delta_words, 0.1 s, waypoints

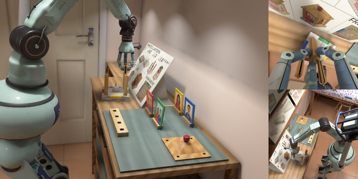R -26 378 1341, 0 100 -5, 9 -5 -99, 17, tips 0 -14 146, 16 9 147, -15 8 147. Base. Camera 533, 2 35 94, 100 -6 0

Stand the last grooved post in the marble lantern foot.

R down 3 near 1 tipaway 1 close 15t500503499i484497493m515496494 B499500500
